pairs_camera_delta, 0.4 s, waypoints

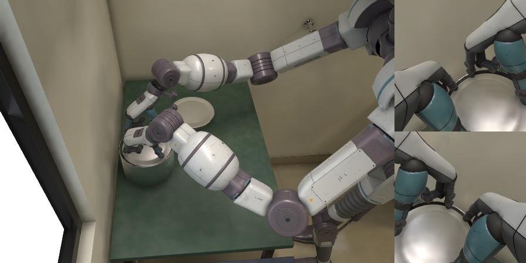R -206 6 1370, 4 79 61, -95 23 -22, 79, tips 22 -10 153, 21 125 154, 9 54 93. L -200 74 1304, 2 56 83, 99 13 -11, 78, tips 22 10 153, 22 -123 155, 9 -54 93. Base. Camera 1141, 0 -69 -72

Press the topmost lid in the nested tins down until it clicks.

R: position x=-1 y=+11 z=+10 rotation rx=+0.0 ry=+0.1 rz=+0.5 grip=-1 thumb thumb_x=+0 thumb_y=+0 thumb_z=+0 index index_x=+0 index_y=+0 index_z=+1 middle middle_x=+0 middle_y=+0 middle_z=+0 | L: position x=-1 y=+10 z=+10 rotation rx=+0.0 ry=-0.1 rz=+0.0 grip=-1 thumb thumb_x=+0 thumb_y=+0 thumb_z=+0 index index_x=+0 index_y=-2 index_z=+0 middle middle_x=+0 middle_y=+0 middle_z=+0 | base forward=+0 left=+0 turn_left=+0.0
